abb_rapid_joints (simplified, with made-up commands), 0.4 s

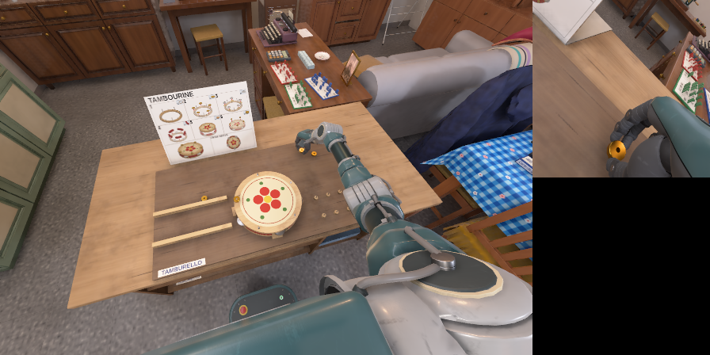R joints 36 28 -17 44 50 -45 -30, 663 -346 47, 0 0 -100, 98 20 0, 16, tips 15 30 124, 24 62 125, 6 62 125, -10 40 62, -21 40 56. Torso joints 855. Base. Camera 122 -23 763, 52 -14 -84, -27 -96 0
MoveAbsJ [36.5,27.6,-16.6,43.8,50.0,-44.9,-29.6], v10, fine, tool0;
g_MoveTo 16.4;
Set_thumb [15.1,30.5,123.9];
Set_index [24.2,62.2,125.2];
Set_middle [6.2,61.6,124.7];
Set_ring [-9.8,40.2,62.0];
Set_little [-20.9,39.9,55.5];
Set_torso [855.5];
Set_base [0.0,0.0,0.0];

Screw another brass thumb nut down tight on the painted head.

MoveAbsJ [43.9,30.2,-16.8,38.7,67.2,-63.8,-66.8], v150, fine, tool0;
g_MoveTo 1.8;
Set_thumb [17.0,46.4,118.9];
Set_index [22.7,52.3,122.5];
Set_middle [5.9,54.5,122.7];
Set_ring [-9.8,40.2,58.0];
Set_little [-20.9,40.3,52.1];
